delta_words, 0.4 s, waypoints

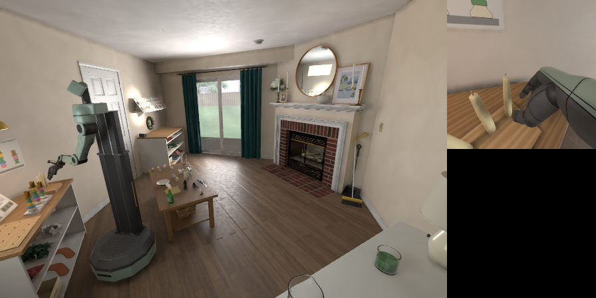R -1799 744 1728, -31 87 -39, -79 0 61, 20, tips 19 29 149, 20 84 150, 8 52 89, -14 48 80. Base. Camera 853, -1 29 96, 100 4 0

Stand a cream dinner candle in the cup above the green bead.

R left 20 down 11 near 27 cw 1 close 1t500500500i500498500m500500500r500500500 B500500500
